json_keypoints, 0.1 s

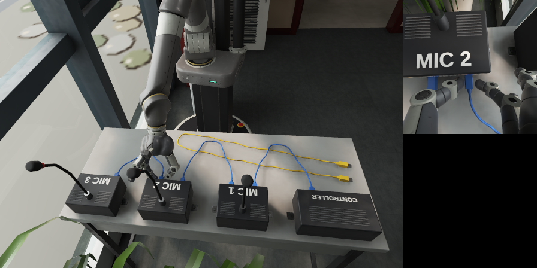R 670 42 53, 43 6 -90, 9 -100 -2, 21, tips 0 -24 175, 30 97 175, 0 21 177, -30 97 175. Base. Camera 1075 401 831, -61 -27 -74, -32 95 -8
{"arm": {"points": [618.1, 34.4, 161.0, 667.7, 62.5, 53.4, 671.6, 21.3, 52.4], "thumb": [0.0, -24.0, 174.9], "index": [30.3, 96.9, 175.3], "middle": [0.0, 20.8, 176.8], "ring": [-30.3, 97.0, 175.4]}, "base": [0.0, 0.0, 0.000]}

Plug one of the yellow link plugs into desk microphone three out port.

{"arm": {"points": [617.0, 35.2, 162.9, 666.3, 65.7, 55.4, 670.7, 19.8, 54.2], "thumb": [0.0, -25.7, 175.9], "index": [30.3, 119.9, 161.3], "middle": [0.0, 23.3, 177.8], "ring": [-30.3, 120.0, 161.4]}}
